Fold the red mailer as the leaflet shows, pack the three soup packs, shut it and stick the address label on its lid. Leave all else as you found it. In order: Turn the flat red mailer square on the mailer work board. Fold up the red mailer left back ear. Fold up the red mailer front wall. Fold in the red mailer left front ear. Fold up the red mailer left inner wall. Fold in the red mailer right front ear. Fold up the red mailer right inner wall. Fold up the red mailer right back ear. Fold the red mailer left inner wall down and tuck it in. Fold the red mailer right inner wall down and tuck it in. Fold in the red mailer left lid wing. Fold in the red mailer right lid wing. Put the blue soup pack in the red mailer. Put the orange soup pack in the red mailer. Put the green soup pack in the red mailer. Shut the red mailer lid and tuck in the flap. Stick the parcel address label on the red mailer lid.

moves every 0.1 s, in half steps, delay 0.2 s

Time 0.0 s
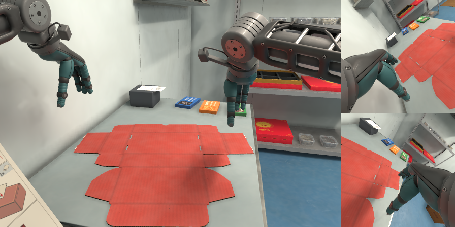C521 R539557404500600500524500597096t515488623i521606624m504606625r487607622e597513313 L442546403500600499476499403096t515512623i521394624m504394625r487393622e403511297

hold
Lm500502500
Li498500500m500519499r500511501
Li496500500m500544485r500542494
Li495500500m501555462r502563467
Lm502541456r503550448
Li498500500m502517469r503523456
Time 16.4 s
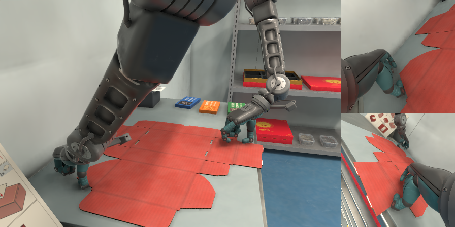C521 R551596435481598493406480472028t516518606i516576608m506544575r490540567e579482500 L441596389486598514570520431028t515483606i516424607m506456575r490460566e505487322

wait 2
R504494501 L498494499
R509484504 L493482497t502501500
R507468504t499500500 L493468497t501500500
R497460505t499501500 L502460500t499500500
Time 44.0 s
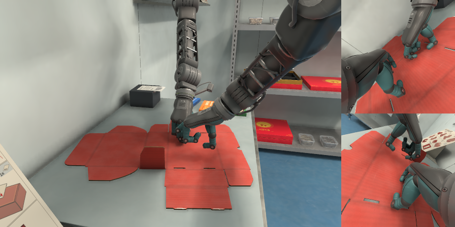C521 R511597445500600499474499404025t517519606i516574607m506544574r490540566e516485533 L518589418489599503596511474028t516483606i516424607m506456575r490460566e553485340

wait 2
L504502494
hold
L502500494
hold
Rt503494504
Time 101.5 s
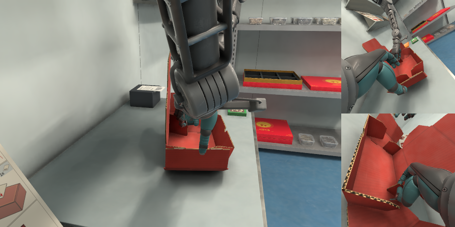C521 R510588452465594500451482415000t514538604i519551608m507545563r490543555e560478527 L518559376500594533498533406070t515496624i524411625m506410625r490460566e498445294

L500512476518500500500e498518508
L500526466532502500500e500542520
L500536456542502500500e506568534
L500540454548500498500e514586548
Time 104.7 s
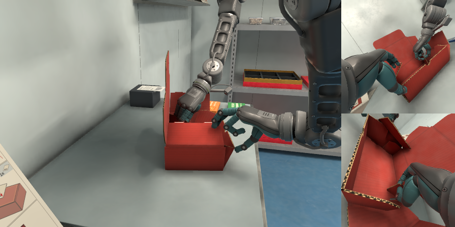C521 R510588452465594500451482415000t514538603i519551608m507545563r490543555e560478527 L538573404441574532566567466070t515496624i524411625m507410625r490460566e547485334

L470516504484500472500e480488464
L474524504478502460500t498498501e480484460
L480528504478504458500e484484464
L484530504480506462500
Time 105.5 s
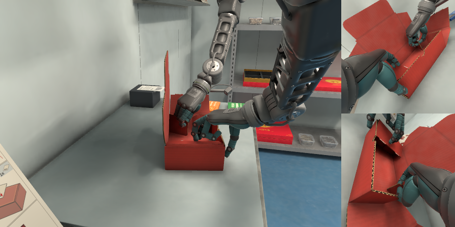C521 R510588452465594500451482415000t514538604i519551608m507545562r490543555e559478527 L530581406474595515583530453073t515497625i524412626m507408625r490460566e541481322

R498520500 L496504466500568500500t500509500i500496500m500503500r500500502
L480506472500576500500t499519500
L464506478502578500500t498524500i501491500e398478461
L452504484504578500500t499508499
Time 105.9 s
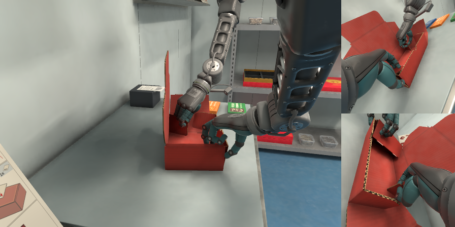C521 R510588452465594500451482415000t514538603i519551608m507545562r490543555e559478527 L534581401480595523562531428046t517477624i523420626m506412625r490460564e533477314

R500518502 L444504490504570500500t500501500m499500500
L442504494504558498500t500497500
L456504496502538498500
L478504494500518500500
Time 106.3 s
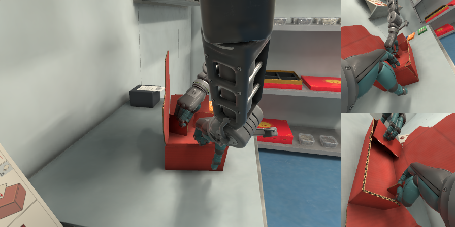C521 R510588452465594500451482415000t514538603i519551608m507545562r490543555e560478527 L525581398494594533514533407072t515498624i524411626m507411625r490460566e510473308

hold
hold
L502502496500500500500t500498500i499499500m501500500
L502502500502500508500t500488500i500499500
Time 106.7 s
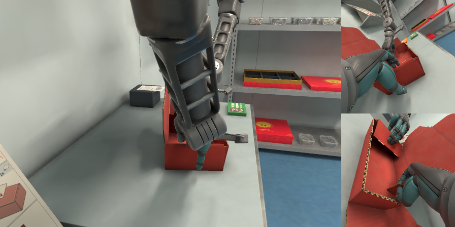C521 R510588452465594500451482415000t514538603i519551608m507545562r490543555e560478527 L519582398500594535498535406071t515496624i524410626m506410625r490460566e498472311

L504504504504502518500t500488500
L506504508504502522500t500488500i500499500
L504502508506500522500t500499500i500502500m500502500
L504502508506500522500t500497500i500505500m500506500r500500498
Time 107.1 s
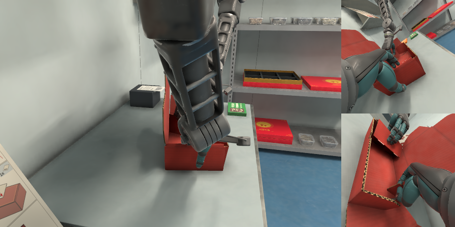C521 R510588452465594500451482415000t514538603i519551608m507545562r490543555e560478527 L520582399495593536495536407063t515487624i524409626m507410625r490460566e501472311

R498516502 L502502508506500522500t500496499i500506500m500507499r500500497
R498506502 L504504508506502522500t500496500m500505500
R494498502500500500500 L504504508504500522500t500496500i500505500m500504500
R492496500 L502506508492496522500t500497500i500505500m500503500
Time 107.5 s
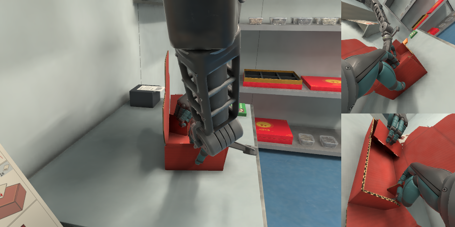C521 R510588452465594500451482415000t514538603i519551608m507545562r490543555e560478527 L520583401480589541489539409053t515482624i524412626m507415625r490460564e507475311

R494496500 L502506504480492522500t500496499i500505500m500503500
L504506502476490522500t500495499m500503500
R498500500 L502506500478490520500i500504500m500503500
L500506498486494512500t500496500i500504500m500503500
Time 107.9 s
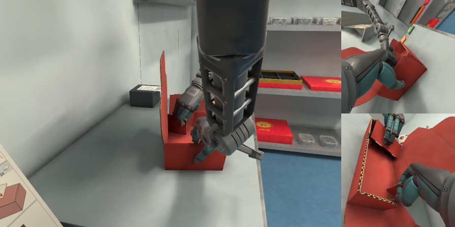C521 R509587452465594500451482415000t514538605i519551609m507545562r490543555e560477527 L520583402465586536485533407046t515479624i524416625m507419625r490460563e516476311

L500504498494498504500i500505500
R498502500 Lt500497500m500502500
Lt500497500i500506500m500502500
L498502500m500502500
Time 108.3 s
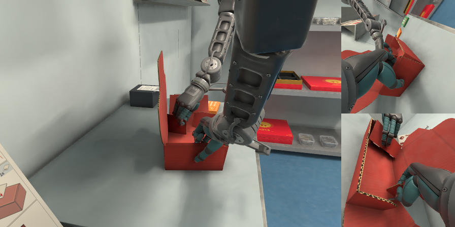C521 R509587452466594500451482415000t514538605i519551609m507545562r490543555e560477527 L520584402455586525487521403039t515474624i524418625m507423625r490460563e525476311

L496508500496498500500t501496500m500502500
L496514500492494502500t501495499i499506500m500503500
L496518500488492502500t501493498i499507499m500503499r500499499
L496520498484492500500t501492498i499507499m500504499
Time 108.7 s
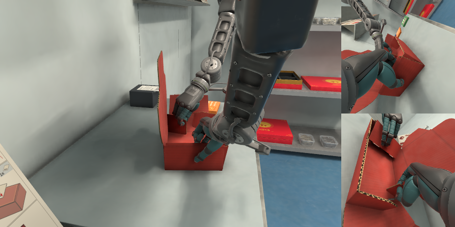C521 R508587452466594500451482415000t514538605i519551609m507545562r490543555e560477527 L520585402455586524487520403036t515473624i524419626m507425625r490460563e526476312

L496520494482492500500i500507499
L496522492482492500500
L494524488484492500500i500507500r500500501
L494524484488494500500r500500501
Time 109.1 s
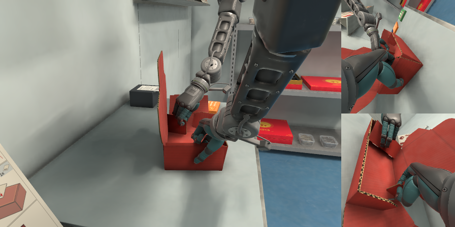C521 R509587452466594500451482415000t514538605i519551609m507545562r490543555e560477527 L520586402453587514492512401034t514472623i523421625m506425624r490459561e534476314

L494524482490496500500
L494526480490496500500t502497500i500506500m500504500
L494526478490498500500
hold
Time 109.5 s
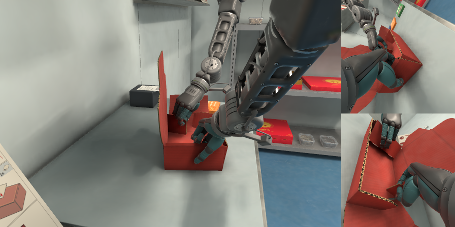C521 R509587452466594500451482415000t514538605i519551609m507545562r490543555e560477527 L519586402453588508496506400035t514471623i523420625m506423624r490458560e540476315

L496524478t501498500r500501503
hold
hold
L496526478t501498499
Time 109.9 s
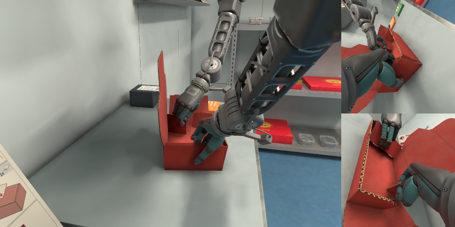C521 R509587452466594500451482415000t514538605i519551609m507545562r490543555e560477527 L519587402453588506496505400036t515471624i523419625m506422625r489458559e542476316

L494530478
L496532478
L496532476r501501503
L496532476r501501503
Lr501501503
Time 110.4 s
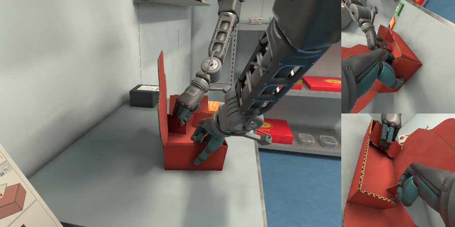C521 R509587452466594500451482415000t514538605i519551609m507545562r490543555e560477527 L519587402453588506496505400037t515472623i523419625m506422625r489458558e542476316

Lr501501503
L498532474r501501502
hold
L498532474
Lr500501502
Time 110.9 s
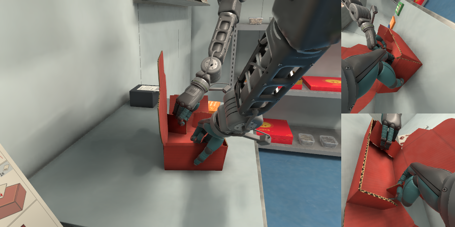C521 R509587452466594500451482415000t514538605i519551609m507545562r490543555e560477527 L519587402453588506496505400037t515472623i523419625m506422625r489457557e542476316

hold
hold
L500496500498500500500r501501502
L498492502500500500500
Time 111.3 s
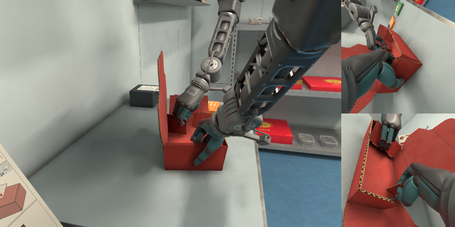C521 R509587452466594500451482415000t514538605i519551609m507545562r490543555e560477527 L519587402453588506496505400038t515473623i523419625m506422625r489457556e542476316

L496496502508500502500
L494496500514500502500t499494499i500505500m500502500r500500499
L500496498512500500500
L502498500
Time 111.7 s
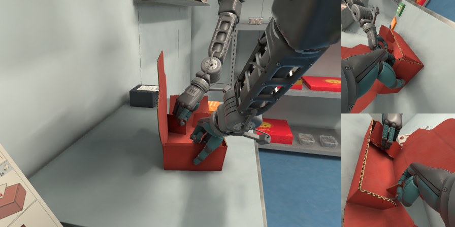C521 R508587452466594500451482415000t514538605i519551609m507545562r490543555e560477527 L519586402453588509496508400037t516475624i524421625m506425625r490458558e541476316

hold
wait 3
L500500504
L498500506
L498500506
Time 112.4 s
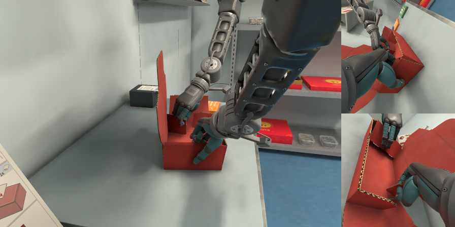C521 R508587452466594500451482415000t514538605i519551609m507545562r490543555e560477528 L519586402453588512496512401037t515475624i524421626m506425625r490458557e537476314

Lt501494499
Lm500502499
Lt500493498
hold
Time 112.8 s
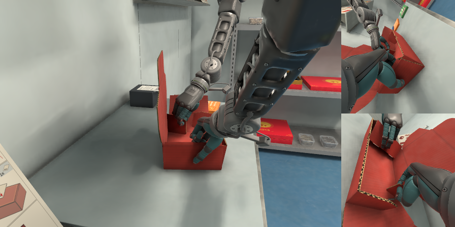C521 R508587452465594500451482415000t515538605i519551609m507545562r490543555e560477528 L519586403453588512496512401037t516475624i523421626m506425625r490458557e537476315

Lt500483496i499507499m500505499r500500501
L500502502t501473491i499512498m500510497
Lt502473491i499512498
L498502502t501473491i499512498m499511497
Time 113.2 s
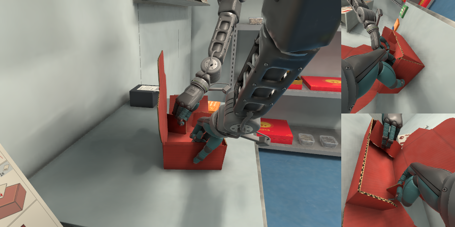C521 R508587452465594500451482415000t515538605i519551609m507545562r490543555e560477528 L519586403453588512496512401034t516474624i523423625m506427624r490458557e537477315

L498504502t501474491i499512498m499511497
L498504502t501473490i499513498m499512497
Lt502472489m500512496
Lt502471488i499513497
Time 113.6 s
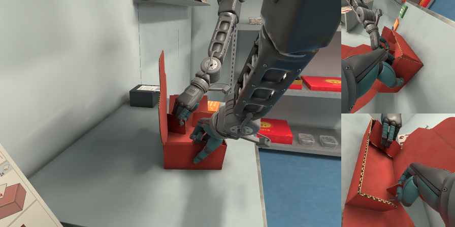C521 R508587453465594500451482415000t515538605i519551609m507545562r490543555e560477528 L519586403453588512496512401029t516471624i523425625m506429624r490458558e537477315

Lt503470488i499513497m500512496
Lt503469487i499514497m500513496
hold
R502500498t503512494i503487491 Lt503468486i499515497m499514495r500500499
R500498500t500501499i500498499 Lt503467485
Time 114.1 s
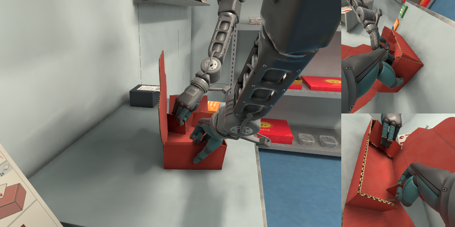C521 R508587453465594500451482415000t515538605i519551609m507545562r490543555e560477528 L519586403453588512496512401028t516470623i523426625m506429625r490458558e537477315

R500496502t500498500i500502500 Lt503466484i499516496m499515494
R500492500t500496500i499504501
R504480500t501491501i499513500m500500502r500499502 Lt504466484i498517496m500517494r500499499
R508460502t501482501i498520499m500499505r500498506 Lt504465483i498518495m500517493
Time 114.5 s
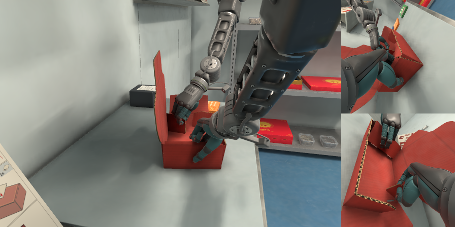C521 R508586453465594500451482415000t514536605i519552609m507545562r490543555e560477528 L518586403453587512496512401027t515469623i523426625m506429625r490458557e537477315

R518452510502498498500t501485501i498516498m500499506r500497507
R532456516506490492500t501491501i499508499m500500506r500498506
R542464522510482486500t501500500m500500506r500499505e617436415
R556480534516474478500t501503500m500500505e615436385
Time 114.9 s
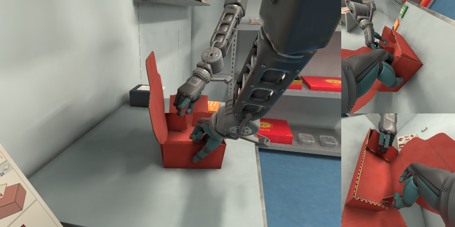C521 R511578454467594501452484414023t515520606i517571608m507544568r490541562e567472529 L518586403453587512496512401026t515469623i523426625m506429625r490457556e536477315

R564502543520472474500r500500502e571454411
R544526538516478480500e522490458
R526540520510488488500
R510544506
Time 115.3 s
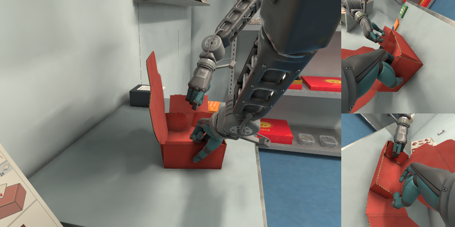C521 R524575462482598506468500405021t516521606i517572608m507544574r490540565e587459511 L519586403453587512496512401026t515468623i523426625m506429625r490457556e536477315

R502538502
R498522502
hold
hold
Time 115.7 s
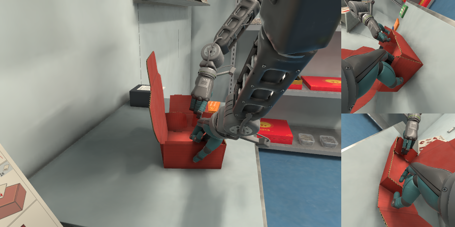C521 R526584464485598509471504404021t516522606i517572608m507544574r490540566e585463509 L519586403453587512496512401026t515468623i523426625m506429625r490457556e536477315

hold
hold
R500500500500498500500
R500500498
R498500498500500500500
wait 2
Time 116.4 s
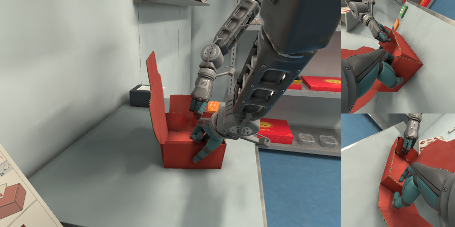C521 R526584463485598509472504404021t516522606i517572608m507544574r490540566e584464510 L519586403453587512496512401026t515468623i523426625m506429625r490457556e536477315

R500500496502496500500t500502500i500497500
R502500492502490500500t501504500i501495500
R500500492502488500500t501504500i501495500
R498500494502488500500t501503500i501495500
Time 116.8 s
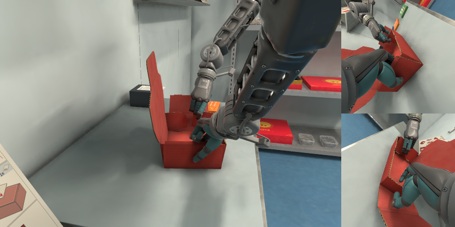C521 R526584463485598509472504404020t516522606i517571608m507544574r490540566e585464509 L519586403453587512496512401026t515468623i523426625m506429625r490457556e536477315

R498500492502488500500t500502500i500495500
R500500492502488500500t500502500i500495500
R500500492502488500500t500503500i500495500
R498500492502488500500t501504500i501495500
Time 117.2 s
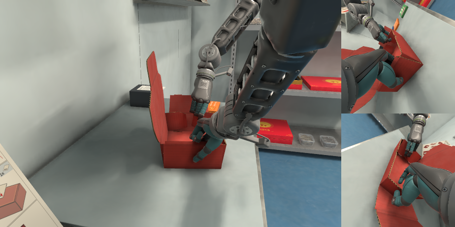C521 R526584461484598509481506402013t517526606i518564608m507544574r490540566e584465508 L519586403453587512496512401026t515468623i523426625m506429625r490457556e536477315

R498500492502488500500t501504500i501495500
R498500492502490500500t500504500i501495500 Lt504467484
R500500496502494500500t500504500i501495500
R500502498500496500500t499504500i500495500
